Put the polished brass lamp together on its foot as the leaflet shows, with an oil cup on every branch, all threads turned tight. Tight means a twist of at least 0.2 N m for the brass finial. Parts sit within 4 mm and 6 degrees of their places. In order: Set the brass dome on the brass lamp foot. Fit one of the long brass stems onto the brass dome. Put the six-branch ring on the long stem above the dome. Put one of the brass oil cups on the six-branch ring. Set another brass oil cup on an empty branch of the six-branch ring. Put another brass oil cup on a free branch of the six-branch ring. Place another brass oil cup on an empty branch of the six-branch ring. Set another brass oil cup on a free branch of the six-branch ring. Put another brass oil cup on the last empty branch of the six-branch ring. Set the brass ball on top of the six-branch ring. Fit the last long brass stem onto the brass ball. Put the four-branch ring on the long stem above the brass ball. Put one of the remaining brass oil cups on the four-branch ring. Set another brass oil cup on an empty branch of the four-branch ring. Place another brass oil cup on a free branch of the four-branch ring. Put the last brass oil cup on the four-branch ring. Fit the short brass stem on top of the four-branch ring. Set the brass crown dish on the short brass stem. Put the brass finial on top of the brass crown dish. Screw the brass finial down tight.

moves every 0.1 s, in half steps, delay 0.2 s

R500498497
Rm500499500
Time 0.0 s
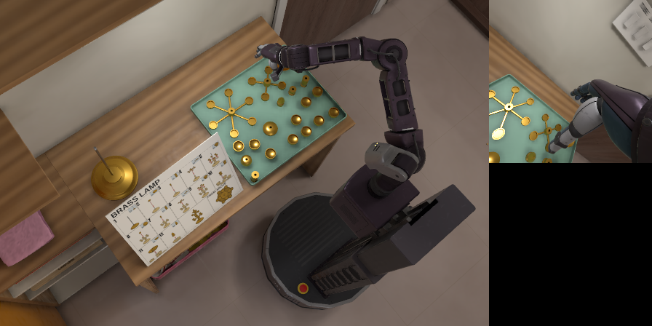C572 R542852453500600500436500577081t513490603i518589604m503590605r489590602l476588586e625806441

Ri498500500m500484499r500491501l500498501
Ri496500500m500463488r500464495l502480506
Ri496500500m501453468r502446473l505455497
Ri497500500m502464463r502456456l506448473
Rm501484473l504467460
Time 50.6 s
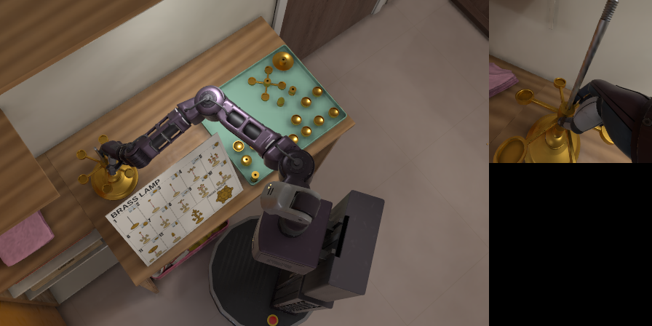C572 R415883376467591474438500578011t515524605i515557605m505538553r492536547l482535542e499822403

R502522499500502500500t501508498i500492498
Rt500499500i500501500
R501500497t500497500i499503500
R501500497t500496500i500505500
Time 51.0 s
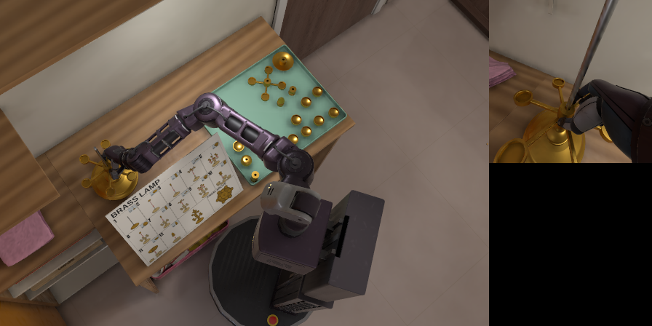C572 R415891376466591474439500579012t515523605i515557606m505538553r492536547l482535542e499828401

Rt499490499i499509500m500499504r500498504l500499503
Ri499506500m500498506r500499503l501497503
Rt498495500i498502500m500499507r500498506l500499504
R507488501t499500500m500500505r500500503l501498503
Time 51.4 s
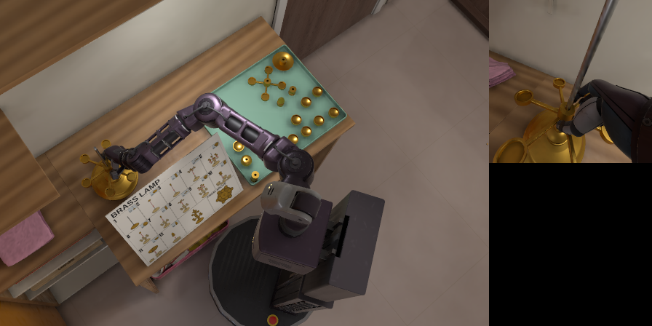C572 R415892376466591475439499579025t514514604i514566606m505536556r492535549l482534544e499828400

R517470508m500501504r500500503
R534460522t500494500i500507500r500500502l501499502
R556460540i500507500
R576468555r500500502l500500501e568470566
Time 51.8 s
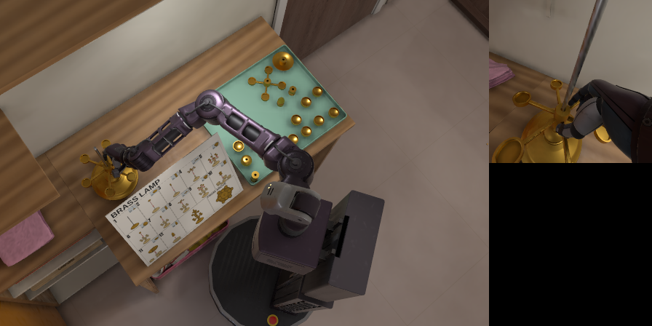C572 R418887378466591475439499579026t513512604i513566606m505537562r492535553l483532548e502825405

R586480562l500500501
R589490565r500500501
R590494566
R592496566l500501501
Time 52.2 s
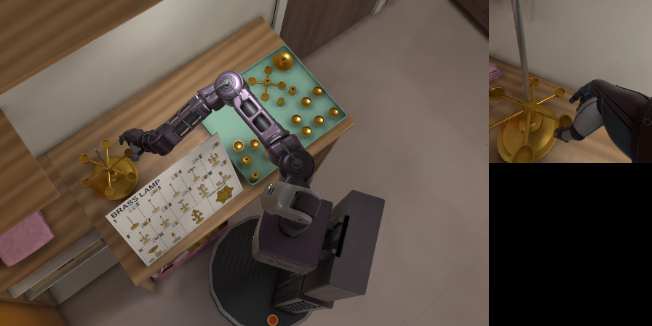C572 R433882389466591475439499579035t513507605i513572606m505537562r492534555l482532549e513821415

R593498567e604486540
R591498568e605484531
R591496568e608486523
R590496566e606484515
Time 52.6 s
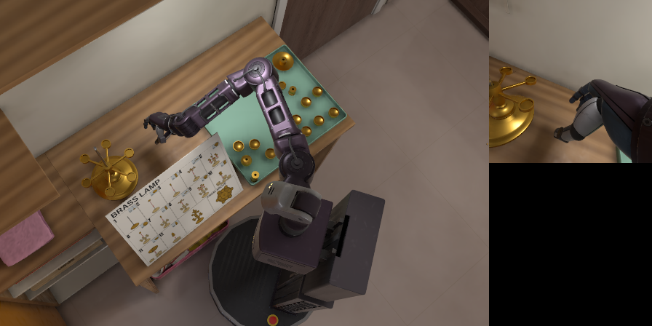C572 R454882406466591475439499579035t513506604i513572606m505537562r492534555l482533550e539818427

R590496566
R592500561501498497500
R597504557503496497500
R599510543504490494500
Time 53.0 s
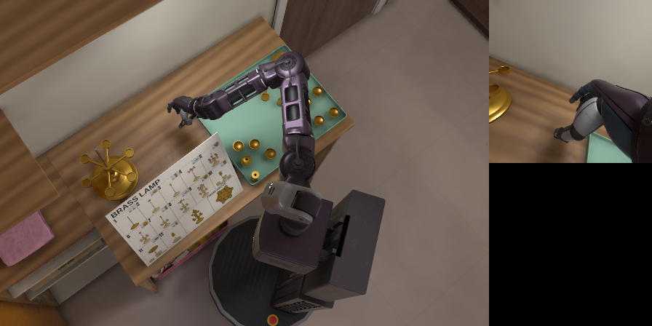C572 R470881419466591475439499579035t513506604i513572606m505537562r492534555l482533550e556816430

R604518525508486490500
R600528502511480486500
R594536479515474484500
R582540462518472483500
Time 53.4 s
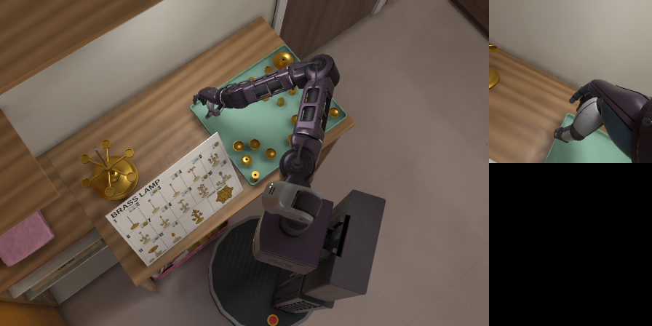C572 R494885427475594477431499573035t513506604i513572606m505537562r492534555l482533550e581813426

R571542449518472483500e533498485
R564544442518470483500
R559546437521470484500
R556550439520472486500
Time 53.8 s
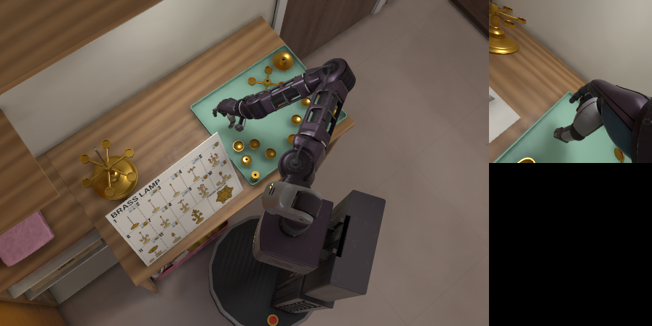C572 R509893420488598485419499559035t513506604i513572606m505537562r492534555l482533550e588812424

R551556443519474489500e467504515
R536558459514482491500e452508520
R516552477506490495500e449516519
R503536492
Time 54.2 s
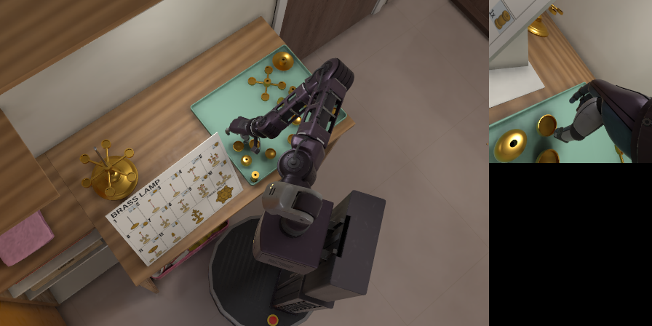C572 R521904409498600499409499542035t513506604i513572606m505537562r492534555l482533550e586813424

R501516497
R499504498
hold
hold
